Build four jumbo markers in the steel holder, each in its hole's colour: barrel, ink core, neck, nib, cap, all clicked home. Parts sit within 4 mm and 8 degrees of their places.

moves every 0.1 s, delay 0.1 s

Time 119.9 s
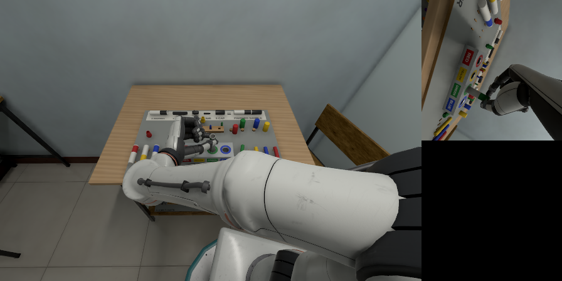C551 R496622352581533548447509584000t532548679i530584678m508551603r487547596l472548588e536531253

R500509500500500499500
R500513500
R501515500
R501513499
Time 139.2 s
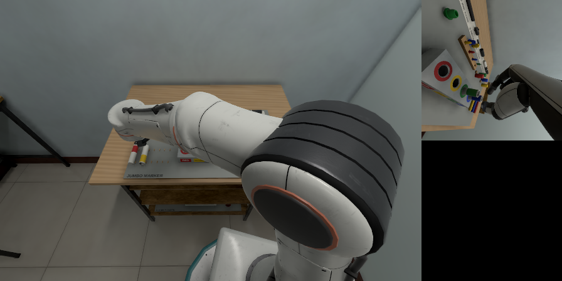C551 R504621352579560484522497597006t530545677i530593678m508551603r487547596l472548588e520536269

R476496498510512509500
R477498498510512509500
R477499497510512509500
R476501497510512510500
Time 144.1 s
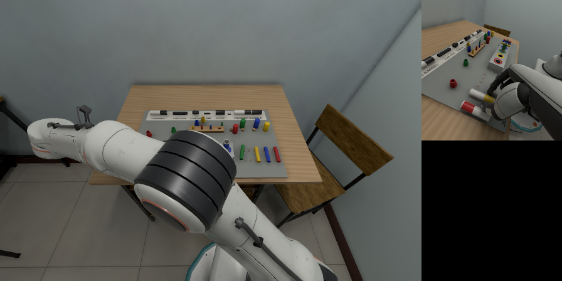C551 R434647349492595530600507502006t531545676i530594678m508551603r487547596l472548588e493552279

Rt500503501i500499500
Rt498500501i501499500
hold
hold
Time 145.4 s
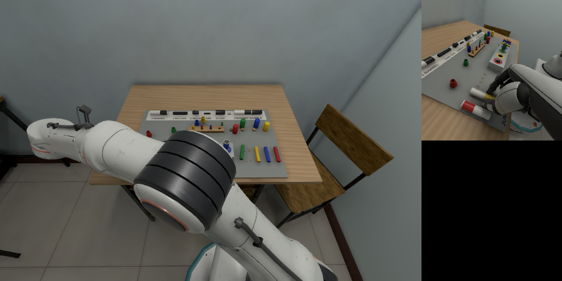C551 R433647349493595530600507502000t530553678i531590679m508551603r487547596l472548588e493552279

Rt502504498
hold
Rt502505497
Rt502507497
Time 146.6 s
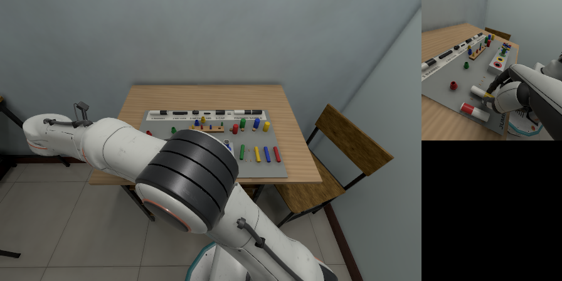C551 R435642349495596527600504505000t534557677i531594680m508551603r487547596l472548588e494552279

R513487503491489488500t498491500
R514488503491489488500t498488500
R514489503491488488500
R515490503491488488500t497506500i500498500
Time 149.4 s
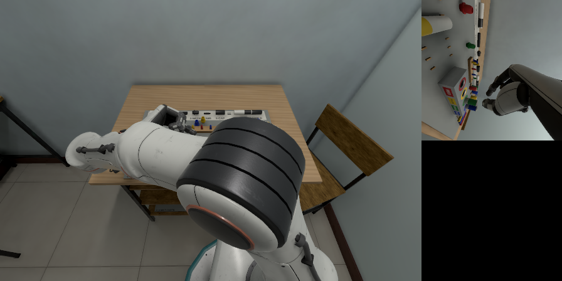C551 R484619354592539507496492600000t529553678i531586679m508551603r487547596l472548588e508541273

R505508499495494495500
R502506500497496498500
R502503500
R501501499500500500500
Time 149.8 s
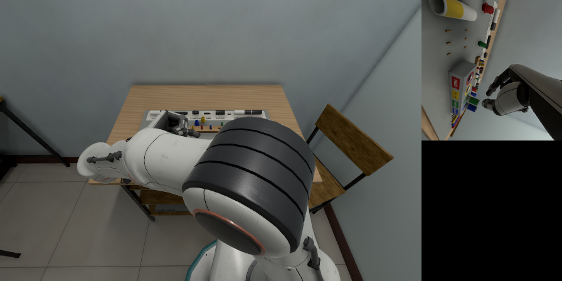C551 R486622355594531514486500599000t529553678i531586679m508551603r487547596l472548588e509540272

R501500499500500500500
hold
hold
R500496500501501501500
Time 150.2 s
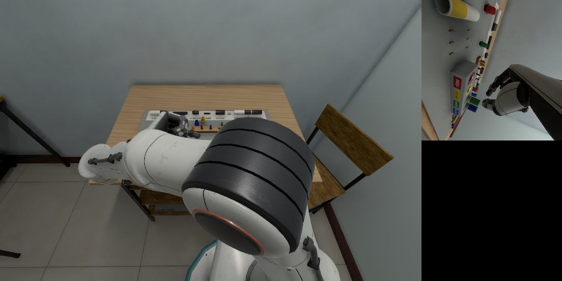C551 R487623355594531514485501599000t529553678i531586679m508551603r487547596l472548588e509540272

R498493499502503503500
R493493498504505505500
R490495498506507507500
R488498498508510508500
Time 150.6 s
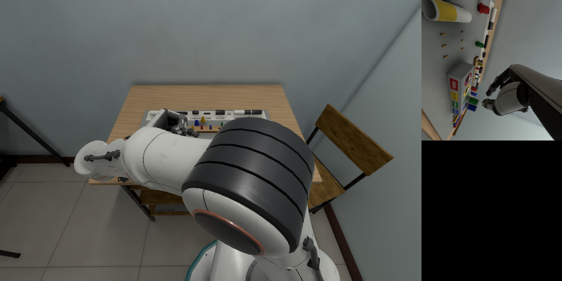C551 R485621354593534512488498599000t529553678i531586679m508551603r487547596l472548588e509540272

R487499497509511510500
R486500497509511511500
R487500496509512511500
R487501496509512510500
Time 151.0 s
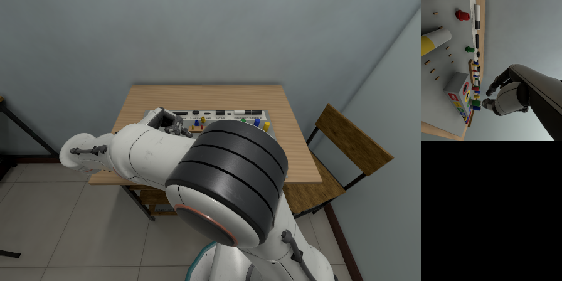C551 R479621353588548502506484598000t529553678i531586679m508551603r487547596l472548588e504543274

R487501497509512510500
R488501497509512511500
R489502496509512511500
R488502496509512511500
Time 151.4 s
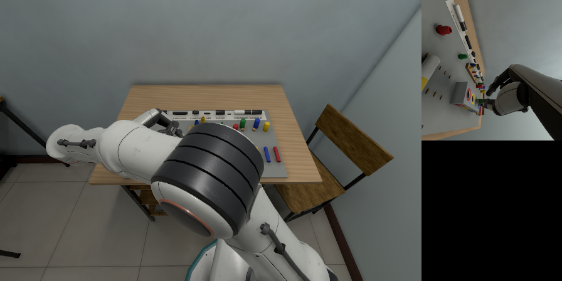C551 R472623351579562494528473592000t529553678i531586679m508551603r487547596l472548588e500547277

R487503496509512511500
R488503496509511510500
R489503495509511510500
R489503495509512511500
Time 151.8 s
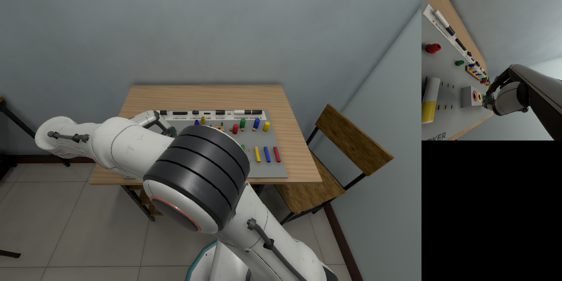C551 R465625349566575491549467581000t529553678i531586679m508551603r487547596l472548588e496550279

R488503496509512511500
R488504496508512511500
R488504495508511511500
R489504495509511511500
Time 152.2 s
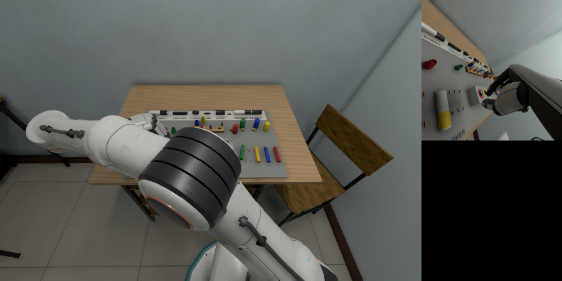C551 R460627347553584492565466568000t529553678i531586679m508551603r487547596l472548588e494552280

R489504494509512511500
R489505494509512511500
R488506495509511511500
R488506495509511512500
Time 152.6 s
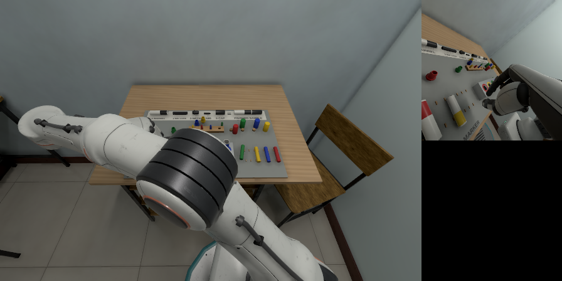C551 R452630345535593497583470547000t529553678i531586679m508551603r487547596l472548588e493552280

R488506495509512512500
R489506494509512511500
R489507494509511511500
R490508495509511512500
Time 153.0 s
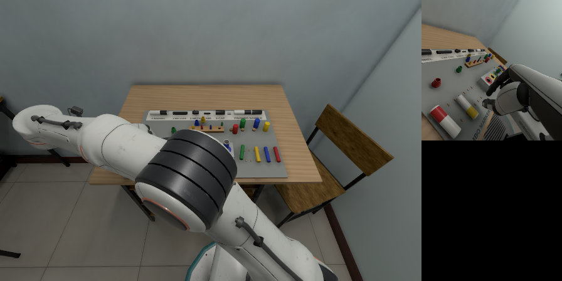C551 R446633343520598506594480527000t529553678i531586679m508551603r487547596l472548588e493552279

R490508495508511512500
R492508496507510510500
R495507497506507507500
R498505498504505505500
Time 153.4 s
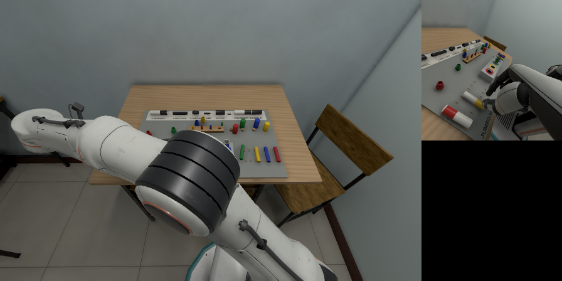C551 R440637342506598517599493510000t529553678i531586679m508551603r487547596l472548588e494551278

R499503498502503503500
hold
R501501499500500501500
hold
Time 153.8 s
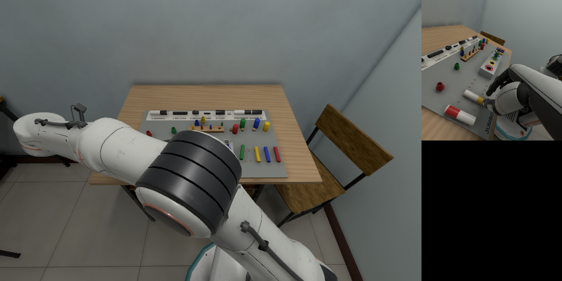C551 R439639341502598521600497504000t529553678i531586679m508551603r487547596l472548588e494551278

R501499500
hold
hold
hold
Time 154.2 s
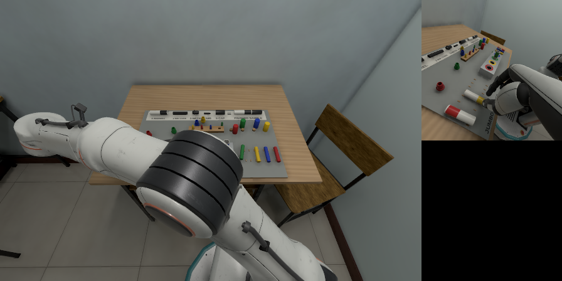C551 R439639342502598521600498504000t529553678i531586679m508551603r487547596l472548588e495550277

Rt501493500i499506500
hold
hold
Ri500501499
hold
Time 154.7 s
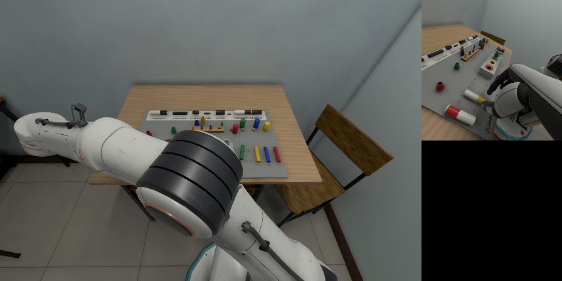C551 R439639342502598521600497504004t530546678i530591678m508551603r487547596l472548588e495550277

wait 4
R501503501500502500500
R501508501500503500500
R500512501500502500500
R500513501500501500500
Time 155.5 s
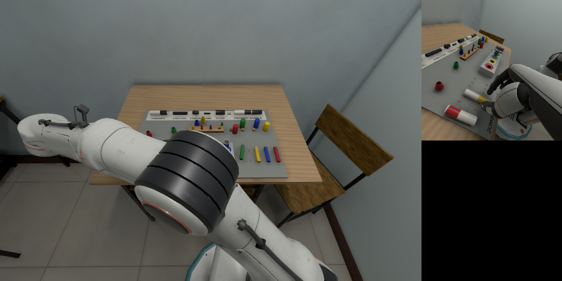C551 R439642342502598520600497501004t530546678i530591678m508551603r487547596l472548588e494551278

R501511500
R501508499
R501504499
R501502500
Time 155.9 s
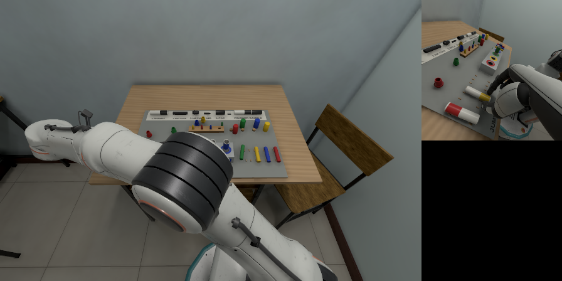C551 R439647342503598520600497501004t530546677i530591678m508551603r487547596l472548588e492553279

Rt500499499
Rt500498499
Rt500497499
Rt500496500
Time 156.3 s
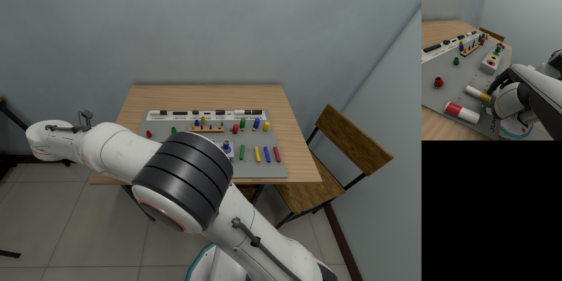C551 R439647342502598520600497501004t530546676i530591678m508551603r487547596l472548588e492553279

Rt501496501
Rt501497502
Rt503493502i500494500
Rt505508501
Rt502509500i500494500
Rt501510500i500495500
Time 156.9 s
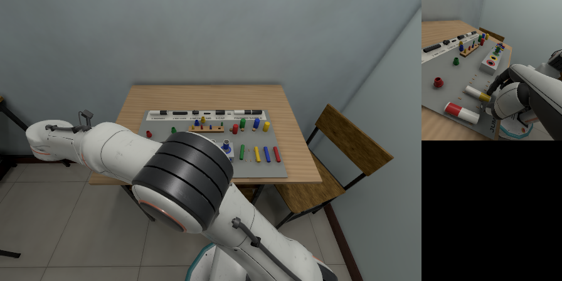C551 R439647342502598520600497501003t531544677i530587678m508551603r487547596l472548588e492553279

R501501500500501500500t500514498i500494500
Rt500516497
Rt499516495i500492499
Rt499508497i500489497
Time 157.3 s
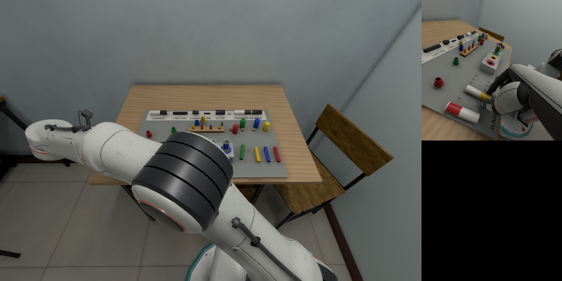C551 R439647342502598521600498500000t533551679i530588680m508551603r487547596l472548588e492553279

Rt498500498
Rt498496499
Rt499495499
Rt500499499
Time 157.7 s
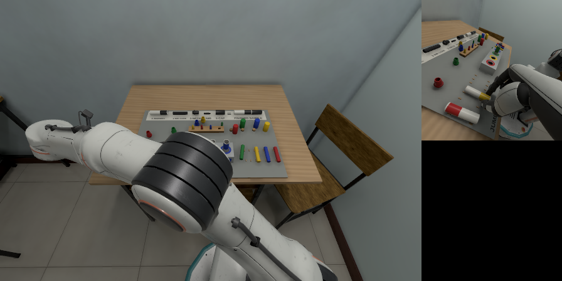C551 R439647342503598521600497500000t532548677i531586679m508551603r487547596l472548588e492553279

Rt501504498
Rt501511498
R500499500t502516497
R500495500t501513499
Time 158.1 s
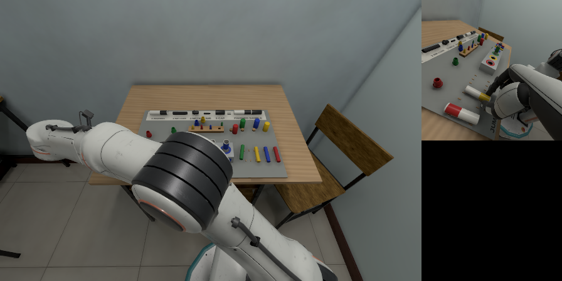C551 R439647342503598520600497500000t533547677i531584679m508551603r487547596l472548588e492553279

R501491500499499500500t501512499
R503484501496497499500t500513499
R505480503493494497500t500513497
R508480505490491495500t499514496
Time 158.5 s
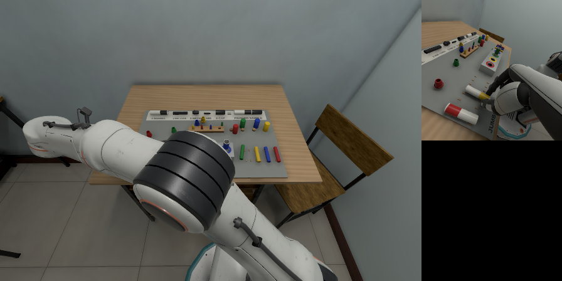C551 R439643342503598518600497502000t534550679i531587680m508551603r487547596l472548588e493552279

R510483505488489494500t498505497
R512484506488488494500
R513485506488488493500
R514486506488488492500
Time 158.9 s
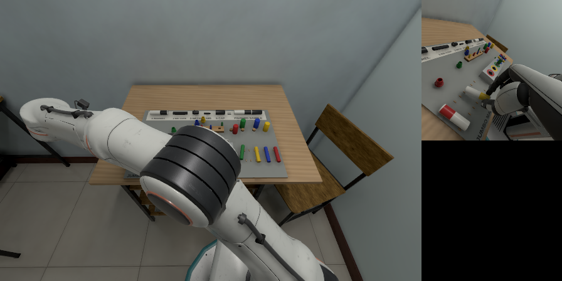C551 R443635343509600502598491519000t532550678i531586680m508551603r487547596l472548588e495552281

R514487506488487492500
R514488506489487492500
R514489506490487492500
R514489506490487492500
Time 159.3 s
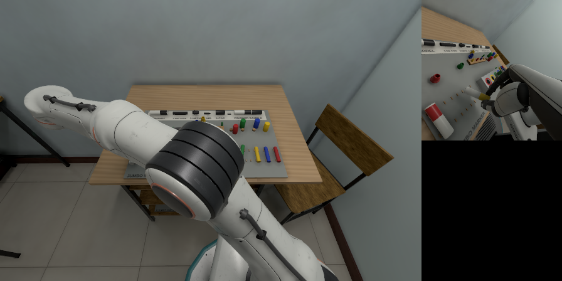C551 R450629346521597487590486540000t532549678i531586679m508551603r487547596l472548588e496552283

R515489506490487491500
R514490505490487491500
R514491505490487490500
R515491505491488490500
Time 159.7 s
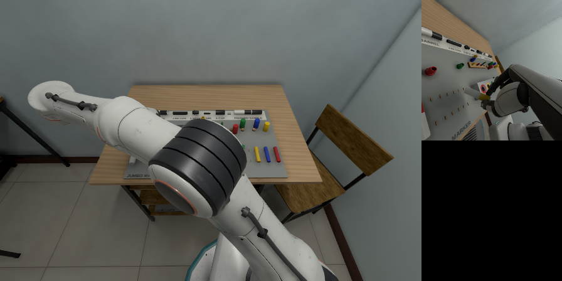C551 R457624348536590478578483560000t532549678i531585679m508551603r487547596l472548588e496552283

R515492505491488490500
R514492504491487489500
R514492504492487488500
R514493504492488488500
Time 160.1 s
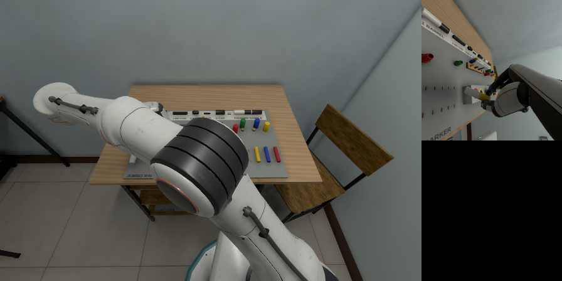C551 R464620350555580474562482576000t532549678i531585679m508551603r487547596l472548588e497551283

R515493504492488488500
R515494504492488488500
R516495504492489488500
R516496504492489488500
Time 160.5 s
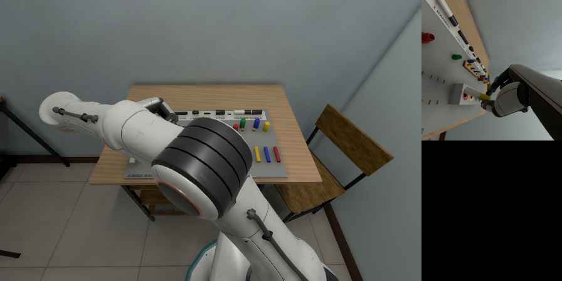C551 R471617352572565477543483589000t532549678i531585679m508551603r487547596l472548588e498550282

R516497504492489487500
R516498504492489487500
R516500503492489487500
R516503503492490487500
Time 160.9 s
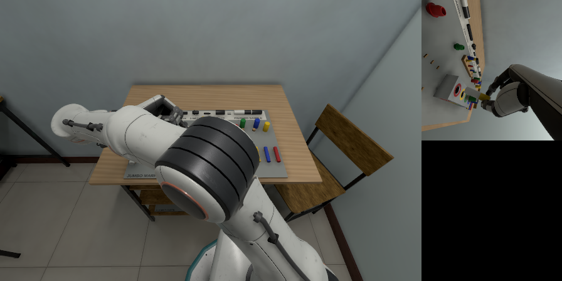C551 R479615355587547483525489596000t532549678i531585679m508551603r487547596l472548588e500548281

R515506503492490487500
R512509502493492489500
R508510500495494492500
R504509500497495495500
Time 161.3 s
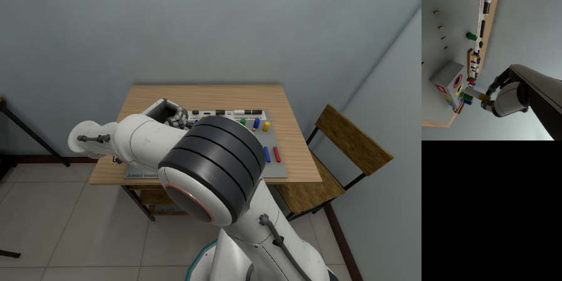C551 R485616357596528491510497599000t532549678i531585679m508551603r487547596l472548588e501547280

R502506500498497497500
R501502499
hold
hold
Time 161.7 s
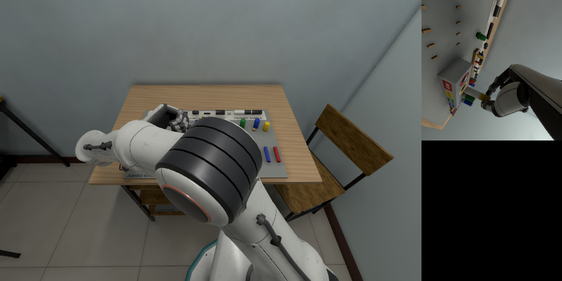C551 R486619357598521495505501600000t532549678i531585679m508551603r487547596l472548588e500548280

R501500499500500500500
hold
hold
hold
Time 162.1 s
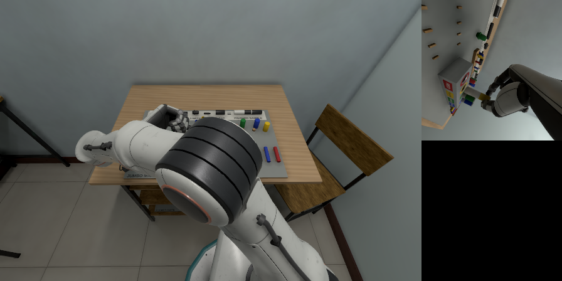C551 R486619357598521495505501600000t532549678i531585679m508551603r487547596l472548588e500548280

R499500499502500501500
R498501497503500502500
R498502497
R500503499
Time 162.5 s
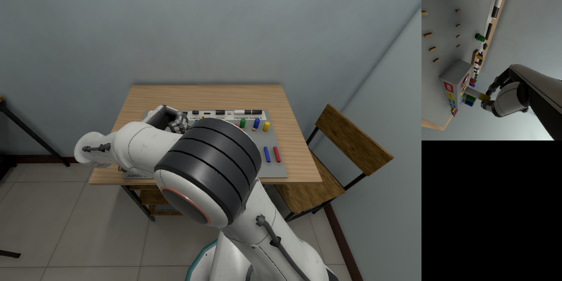C551 R486620356597523495505498600000t532549678i531585679m508551603r487547596l472548588e500548280

R501504500
R501505500
hold
hold
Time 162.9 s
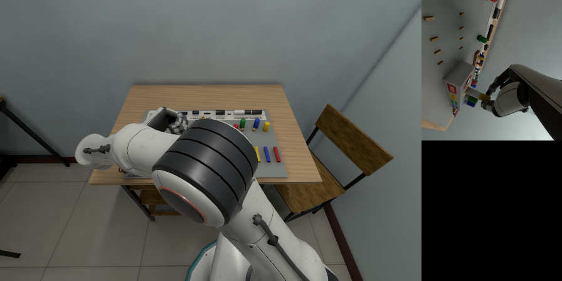C551 R485621356597523496505498600000t532549678i531585679m508551603r487547596l472548588e499548280

hold
R502504500
R503509500
R503513500500500499500
R501515499
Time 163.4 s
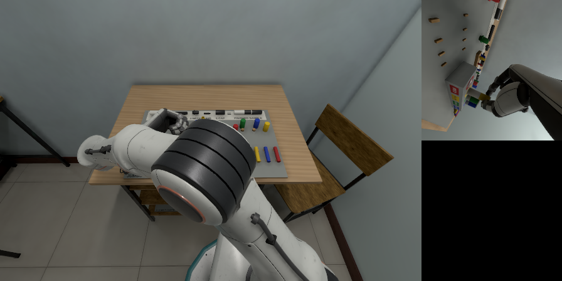C551 R486624356597523495505498600000t532549678i531585679m508551603r487547596l472548588e498549281

R501513499
R501508499
R501503500
hold
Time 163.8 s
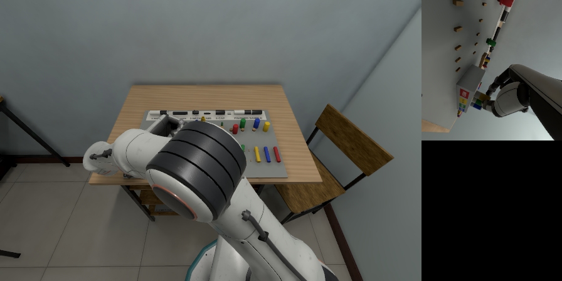C551 R486629356597522495505498600000t532549678i531585679m508551603r487547596l472548588e496551282

hold
hold
Rt502488499i500506500
Rt505490499
Rt506489498
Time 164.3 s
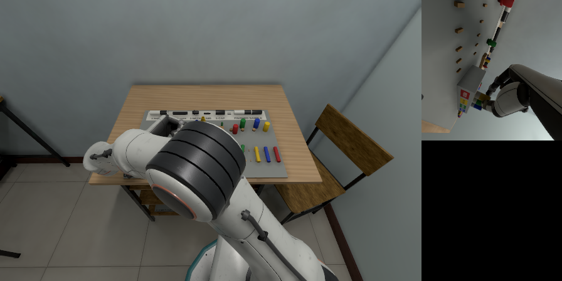C551 R486630356597522495505498600000t532547677i531586679m508551603r487547596l472548588e496551282

Rt501496500i500503500
Rt496502500
Rt494505501i499500499
Rt496505501
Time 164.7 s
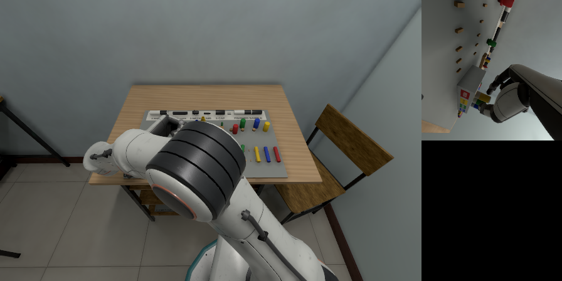C551 R486630356597522495505498600012t535538677i531592679m508551603r487547596l472548588e496551282

Rt498503500
Rt499502500
hold
hold
R499496499499499501500
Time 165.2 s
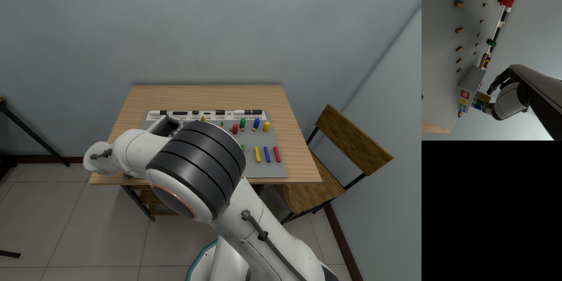C551 R486630356597522495505498600006t530543677i530591678m508551603r487547596l472548588e496551282

R497493499498497503500
R493492499496495505500
R490493499493493507500
R487494500491492509500
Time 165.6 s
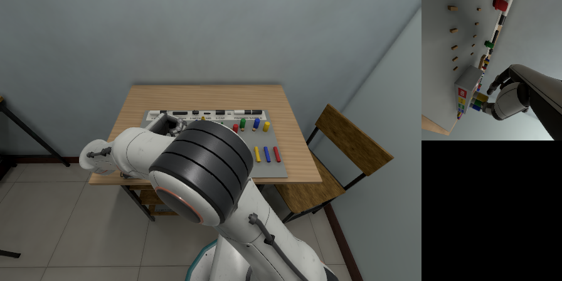C551 R484628356597526499501502600006t530544677i530591678m508551603r487547596l472548588e498549280

R485496500490491511500
R484497500490490512500
R484497500489489512500
R485497500489489512500
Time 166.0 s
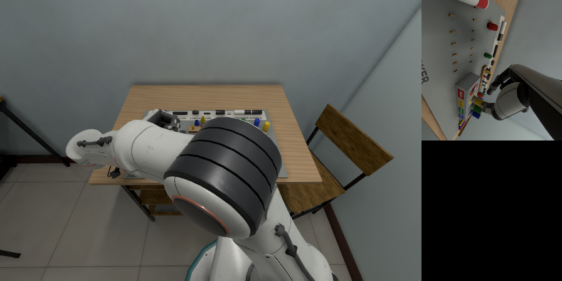C551 R477627357592539507486515598006t530544677i530591678m508551603r487547596l472548588e505543276

R486497500490490513500
R485498500490490513500
R485498501489489512500
R485499502489489512500
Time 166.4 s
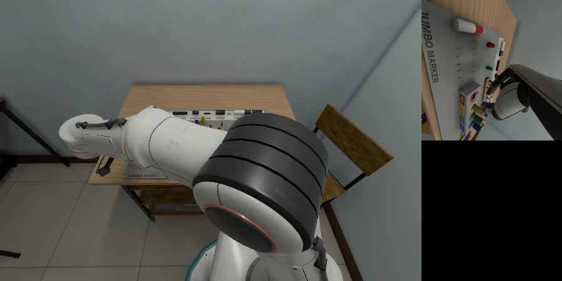C551 R470627358583554513470525592006t530544677i530591678m508551603r487547596l472548588e512539272

R486499502489490513500
R486499502489490513500
R486500502489489513500
R486501502489489512500
